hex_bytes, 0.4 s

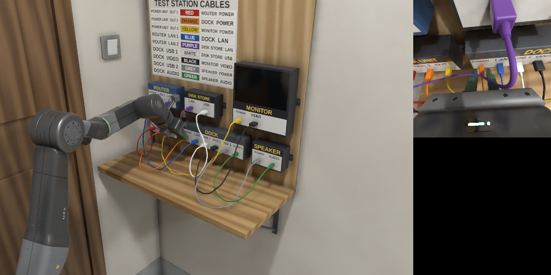R -92 509 1283, 44 71 55, 79 0 -62, 20. Base. Camera 1426, 0 37 93, 100 0 0

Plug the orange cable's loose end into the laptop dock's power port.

5FE7FD4CA800800800D1F800800800
